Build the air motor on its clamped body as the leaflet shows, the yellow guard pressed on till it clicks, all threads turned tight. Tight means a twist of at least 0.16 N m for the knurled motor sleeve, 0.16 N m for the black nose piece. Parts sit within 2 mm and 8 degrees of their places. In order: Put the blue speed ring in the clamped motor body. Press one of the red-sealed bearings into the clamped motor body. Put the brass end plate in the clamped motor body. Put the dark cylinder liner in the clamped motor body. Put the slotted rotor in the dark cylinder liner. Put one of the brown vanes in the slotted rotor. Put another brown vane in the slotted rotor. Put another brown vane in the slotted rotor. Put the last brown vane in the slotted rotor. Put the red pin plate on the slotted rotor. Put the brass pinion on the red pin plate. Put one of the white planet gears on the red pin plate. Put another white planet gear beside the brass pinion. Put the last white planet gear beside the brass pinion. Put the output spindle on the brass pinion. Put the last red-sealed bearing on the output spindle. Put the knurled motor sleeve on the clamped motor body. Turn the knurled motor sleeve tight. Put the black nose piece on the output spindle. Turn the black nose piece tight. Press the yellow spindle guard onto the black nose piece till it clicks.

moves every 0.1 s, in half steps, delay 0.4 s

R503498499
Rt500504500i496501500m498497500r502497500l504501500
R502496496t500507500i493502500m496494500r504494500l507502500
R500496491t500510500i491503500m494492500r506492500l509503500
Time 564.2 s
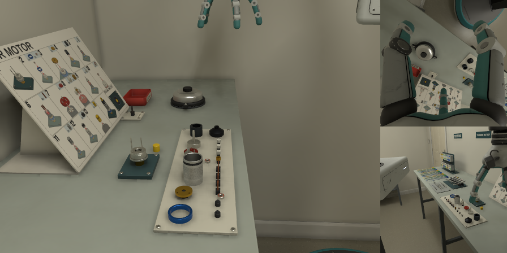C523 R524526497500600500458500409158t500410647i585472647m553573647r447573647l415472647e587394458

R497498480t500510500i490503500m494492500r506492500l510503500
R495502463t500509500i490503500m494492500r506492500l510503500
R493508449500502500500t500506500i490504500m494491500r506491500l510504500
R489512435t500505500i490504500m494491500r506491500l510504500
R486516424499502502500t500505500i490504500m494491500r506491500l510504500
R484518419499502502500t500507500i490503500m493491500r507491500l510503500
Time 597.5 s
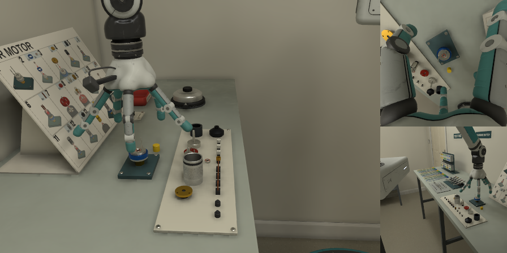C523 R469570402501600500493500600148t500418647i610465632m548566647r452566647l392465634e541437419

R515496485500468500500t500506500m494492500r507491500
R517498484500468500500t500507500m494492500r507491500
R518496483500468500500t500508500m494492500r507491500
R517496484500466500500t500508500m494491500r507491500
R517496484500466500500t500508500m494491500r507491500
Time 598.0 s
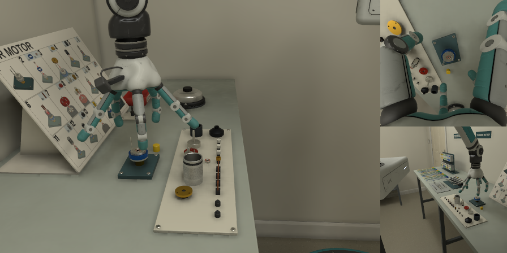C523 R471569399500600500472500596119t500429647i609465632m539554647r461553647l392465633e542435418

R519498485500468500500t500508500m493491500r507490500
R517496484500468500500t500508500m493490500r507490500
R517496484500466500500t500509499m493490499r507490499
R517498484500466500500t500510499m493490499r507490499
R517500484500468500500t500511500m493490500r507491500
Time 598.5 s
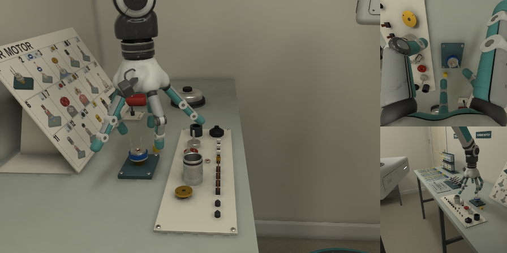C523 R476569394500600500444500583090t500441647i609465632m530542647r471540647l392465633e544433415

R518498483500468500500t500511500m494491500r503496500
R518498483500466500500t500511500m497496500r503496500
R519500485500466500500t500511500m498497499
R519500485500468500500t500506500r501499499
R517500484499468502500t500508497i502499498m494491497r506492497l497499497
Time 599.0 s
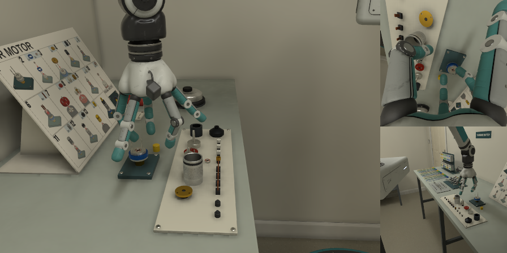C523 R480569390500600500422500562057t500456646i609465632m520528647r481526647l392465633e545431413

R516500483499466502500t500501500i503499497m499499500r500499500l495498496
R517502484498466499500t500503501r499501501
R517504484498468499500t500506498i502499498m497496498r503496498l497499497
R517506484500468500500t500518492i499500500m491487493r509487493l502501502
R517506484500466500500t500500501i504499496m501502501r499502501l499500499
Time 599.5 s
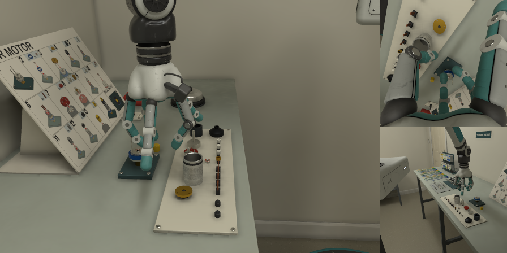C523 R484569385499600500406499535038t500470645i609465633m515521646r485521645l392465634e547430410

R517506484500466500500i504499496
R519508485500468500500i507498493
R520510484500468500500l497499497
R518510483500466500500i504499496
R517510484500466500500i504499496
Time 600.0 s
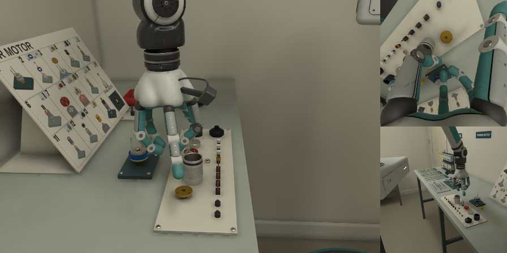C523 R488571381500600500400500504026t500478644i608465634m512516644r488516644l389464631e548430408

R516512486500468500500
R516514486500472500500
R514516487500474500500
R512516490500480500500
R510516494499486502500
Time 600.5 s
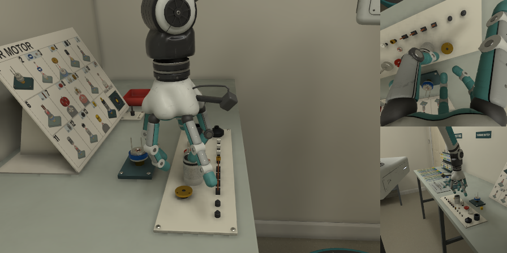C523 R492574376500600500404500474040t500472647i609465633m516523647r484523647l389464631e549431404

R506516497499490502500
R505518498
R504514500500498500500
hold
R502498501
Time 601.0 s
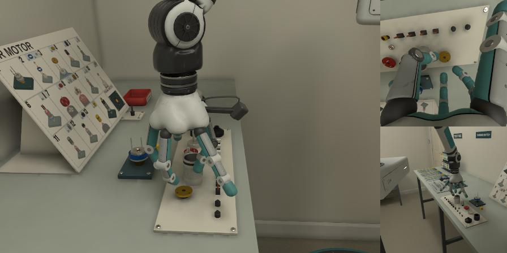C523 R494579373500600500410500455040t500472647i609465632m516523647r484523647l389464631e549434402

hold
hold
R500514500
R498530499
R500534500
R502526501
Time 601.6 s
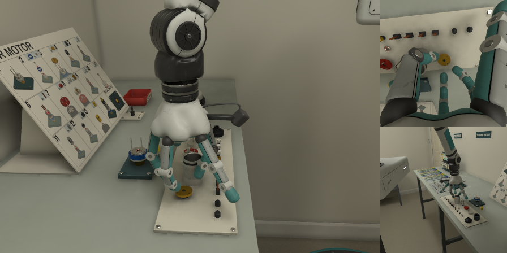C523 R495582373500600500411500454040t500472647i609465632m516523647r484523647l389464631e548436401

hold
R502502501
hold
hold
Rt500502500m499498500r501498500l498499498
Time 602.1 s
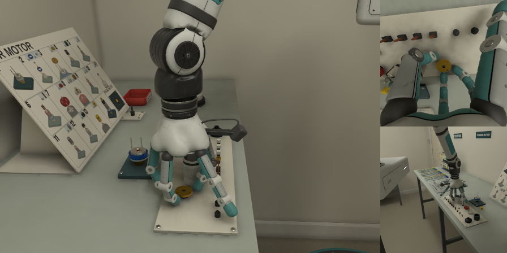C523 R494589373500600500411500454040t500472647i609465632m516523647r484523647l389464631e546441400

Rt500505500m497496500r503496500
Rt500505500
Rt500505500m497496500r503496500
Rt500501499m499499499r501499499
Rt500504498i502499498m498497498r502497498l501500501
R502498501t500507496i499500501m497495497r503495497l505502504
R502488501t500507497i495501504r503496498l508503507
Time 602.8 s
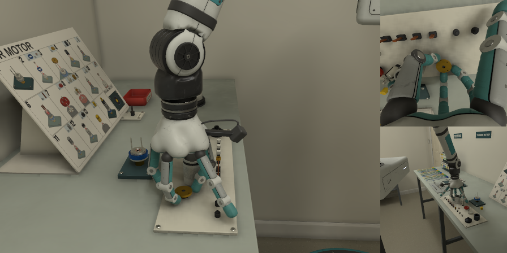C523 R494589373500600500411500454032t500476647i609465632m514520647r486520647l388463630e546442400

R502478501i494502505l506502505
R502468501t500505498i494502505m497496498l506502505
R502462501i495502504l506502505
R498444508l506502504
R490428515l505502504
R472428535
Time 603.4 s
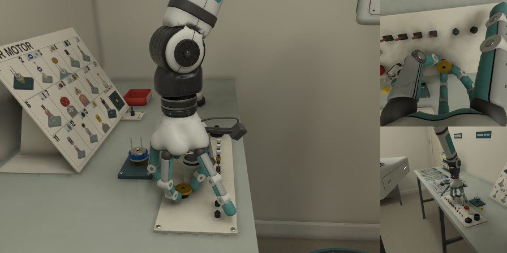C523 R494587373500600500411500454029t500478646i605466636m514518646r487518646l394466635e546440400

R456440556l503501502
R442456571i499500500l500499500
R436470577
R437482575l499500499
R442492571i496501502l499500500
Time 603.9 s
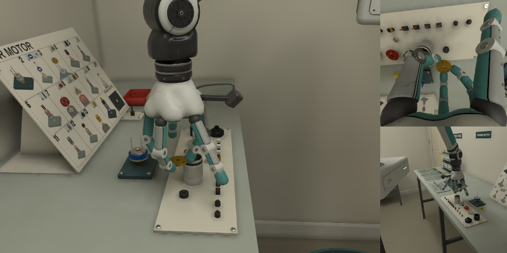C523 R491572377499600500411500454029t500478646i600468640m513518646r487518646l401468640e550430405

R454502560i494502503
R467510544i494502503l501500500
R481516526i495502503l501500500
R491518513i495502502l499500499
hold
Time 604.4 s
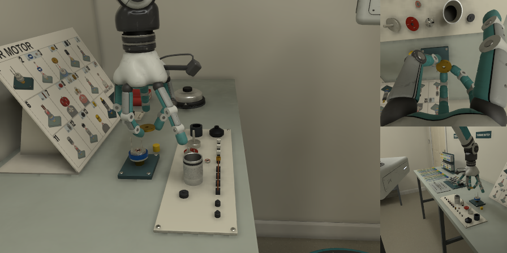C523 R474566396500600500411500454029t500478646i599468640m513518646r487518646l401468641e545431416

R502502501
hold
hold
R502498501500502500500
R502502501498504499500
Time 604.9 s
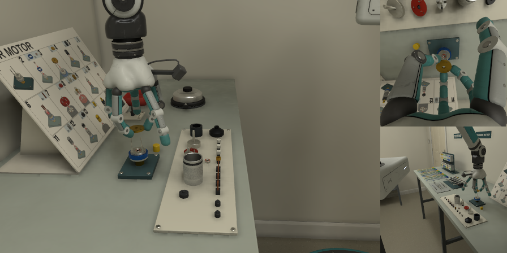C523 R469570402500600500411500454029t500478646i590471645m513518646r487518646l405469643e541436420

R502510501498504499500
R502516501
R502512501
hold
hold
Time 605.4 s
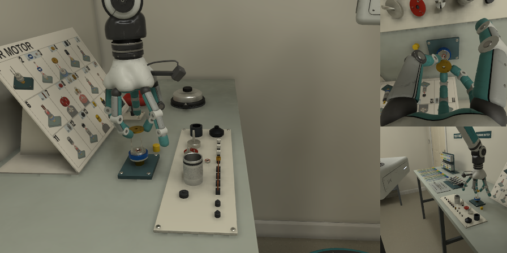C523 R469570402500600499410500456029t500478646i589471645m513518646r487518646l405469643e541437420

hold
R504498500
R504500500
R502502501
R502504501
hold
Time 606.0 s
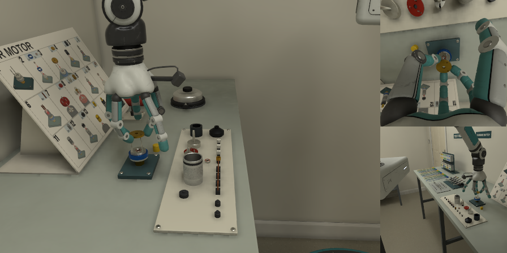C523 R469573402500600499410500456029t500478646i589471645m513518646r487518646l405469643e540438419

hold
R504498502
hold
R504500502
R504510502
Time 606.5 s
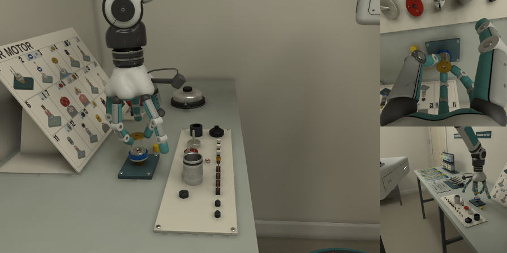C523 R469574402500600499410500456029t500478646i589471645m513518646r487518646l405469643e540439419

R504518500
R503524499
R502522501
R504518502
R502512501
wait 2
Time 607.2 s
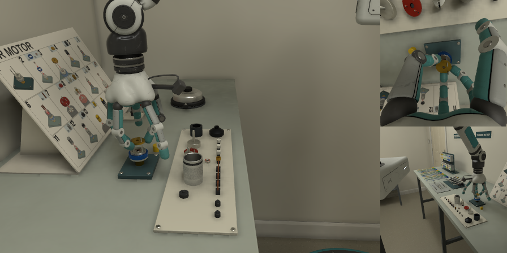C523 R469578402500600499410500456029t500478646i589471645m513519646r487518646l405469643e539442419

R504500500
hold
Rt500504498m497497498r502498499l496499498
Rt500501500m499499500r501499500l499500499
Rt500499500m501500500r500501500l501500500
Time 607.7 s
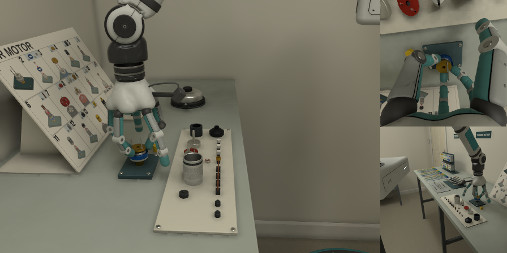C523 R469581402500600499410500456029t500478646i589471645m513518646r487518646l405469643e538444419

Rm501501500l501500501
Rt500499500r499501500
Rm501501500r499501500
Rt500497500i504499498m502502500r498503501l498499499
Rt500498500m501502500l497499498
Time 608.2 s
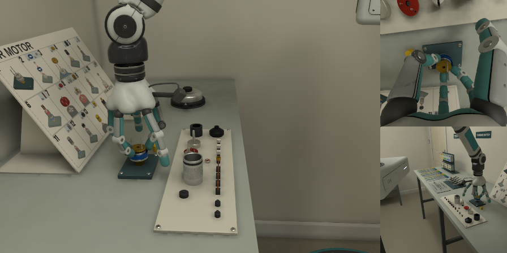C523 R469581402500600499410500456030t500477647i589471645m514519646r487518646l405469643e538444419

Rr498503501
Ri506498497r499501500l496499498
R502494501t500499500i509497495l491497494
R502482501i511496493m501501500l493498495
R502468501i511496492r500501500l491497493
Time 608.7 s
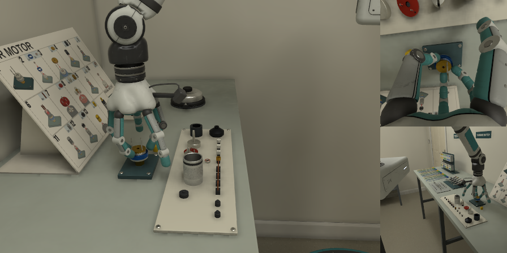C523 R469581402500600499410500456035t500474646i591471644m515521646r485520646l403468642e538444419

R502454501i509497493l492497493
R504446502i507498495
R504452502502500501500i504498497r499500500
R502464501i503499497l496499496
R502480501i503499497
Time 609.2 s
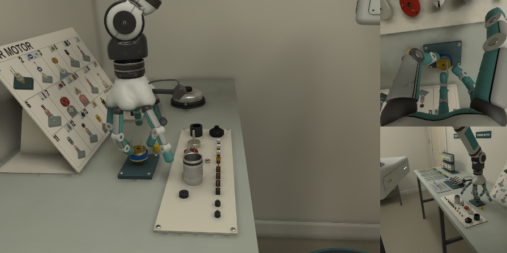C523 R469578402500600499410500456038t500473646i603467637m516522646r484521646l395466636e538442419

hold
Ri501500499l498499498
Ri501500500
R504496502t500498500m501501500r499502500
R510492507500498500500i501499500
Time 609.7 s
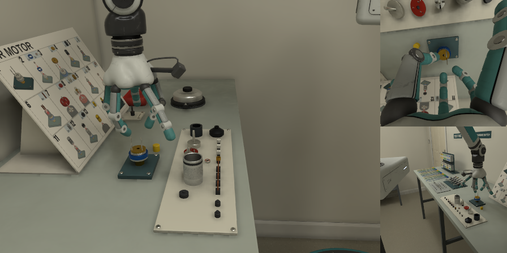C523 R469568402500600500410500456039t500473646i610464631m516522646r484522646l392465633e542435420

R519488519500494500500l496499496
R540492549500484500500
R560502575500474500500l497499498
R575512597500468500500
R581518603500466500500i502500498l496499496
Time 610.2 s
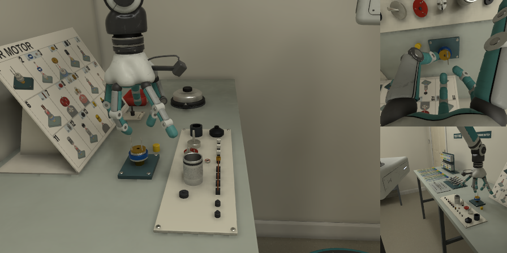C523 R470567403500600500411500455041t500471646i613463629m517523646r483523646l392465634e542434420

R581522603500466500500l496499497
R578524596500468500500
R564524580500474500500i503499497
R548526560501480498500
R529530536501488498500
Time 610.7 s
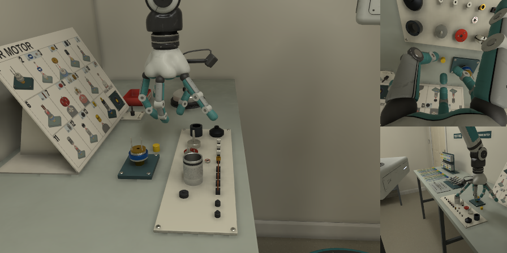C523 R487570425500600500425500434042t500471646i611464631m517523646r483524646l389464631e546425430

R516528517500494500500i502499498
R506516506502498501500
R505504503
hold
hold
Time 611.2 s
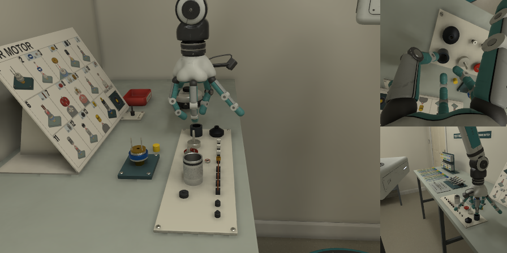C523 R499578442500600499439500421042t500471646i612464630m517523646r483524646l389464631e546424440

R500516500
R500532500
R500534500
R503524499
R503512499
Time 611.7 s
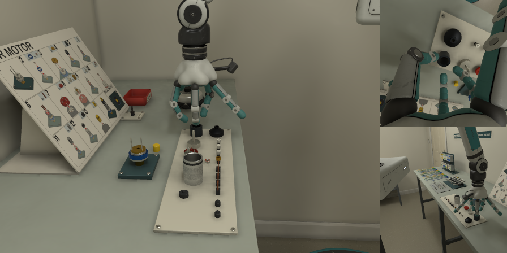C523 R500579442500600500439500420042t500471646i613463629m517523646r483524646l389464631e545425440

hold
R502498501
hold
Rt500501500m500499500r501499500
Rt500505500m498497500r503496500
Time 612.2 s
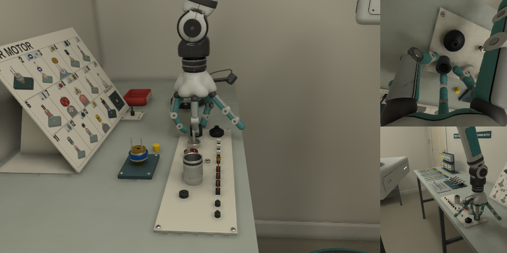C523 R499586442500600500439500420042t500471646i613463629m517523646r483524646l389464631e542431440

Rr505494500
Rt500505500m497497500r503497500
Rt500505500m497497500r503496500
Rm497497500r502497500
Rt500499500m498496500r500499500
Rt500503498i499500501m499499499r501498498
Rt500507496i497501502m498497497r503496497l501500501
Rt500509496i494502506m497496497r504495497l505501504
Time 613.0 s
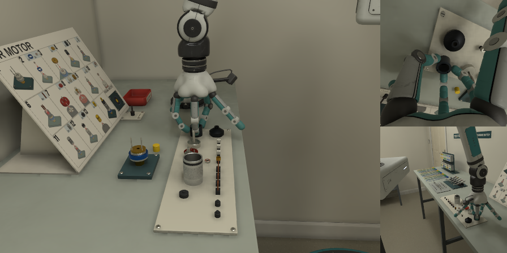C523 R499586442500600500439500420032t500477647i613463629m514520646r486519647l389464631e542431440

Rt500507497i494502505m498497498r503496498l507502506
R502494501t500506498i494502505l507502506
R502488501500498500500i494502505m497496498r503495498l506502505
R497472494500490500500i494502505l505502504
R487456482500478500500t500506497i494502504
R466446453500450500500i495502504l502501502
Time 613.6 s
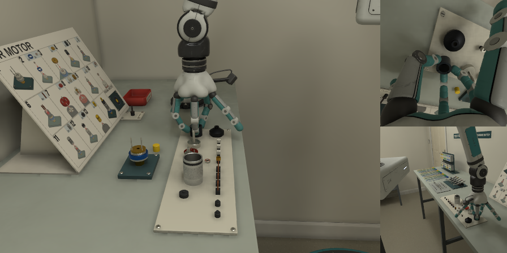C523 R499586442500600500439500420029t500479646i608465633m514519646r487519646l393465634e542431440

R445442425500420500500t500507497r503494497
R432444407500398500500i496501502m496495498r504493497
R424448400498390499500t500508496i499500500m496494497l501500500
R424456400498390499500l501500501
R429464408499394502500i498501501l502501501
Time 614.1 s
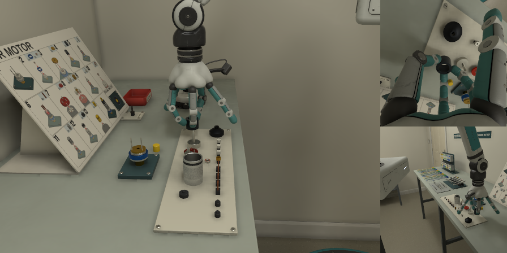C523 R496578437500600500456500410029t500479646i600467640m514519646r487519646l399467639e545426437

R443478424499412502500i495502503m496495497l504501502
R458488443499434502500l502501501
R478502465498460499500i496501502r504493496l503501502
R491508484498482499500l504501502
R497506496499494502500
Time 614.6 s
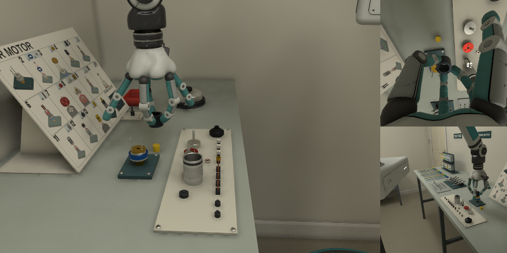C523 R476566411500600500549500413029t500479646i597468641m513519646r487519647l401468640e544429424

R502500501i498501501l502501501
Rl502501501
hold
R502498501
R502500501499504502500
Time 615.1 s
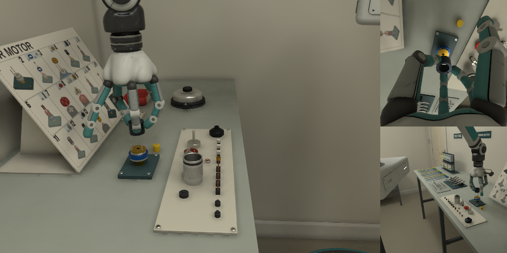C523 R469567402501600500576500435029t500479646i592470644m513519646r487518646l407470644e542435420

R502502501498506504500
R502502501
R502502501
hold
R502498501
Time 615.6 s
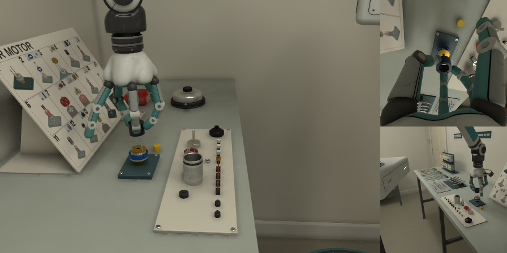C523 R469567402499600500575500433029t500479646i590471645m513519646r487518646l409470645e542434420

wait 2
R504498502
R504500502
R502504501
R502504501
R502502501
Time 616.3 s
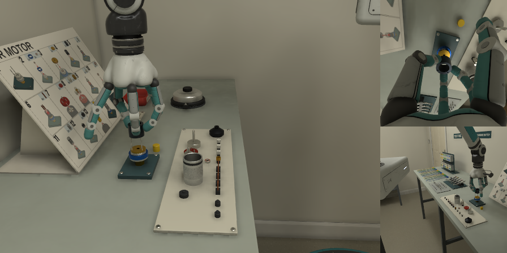C523 R469568402499600499574501433029t500479646i590471645m513519646r487518646l409470645e542435420

hold
hold
hold
R504512502
R504526502
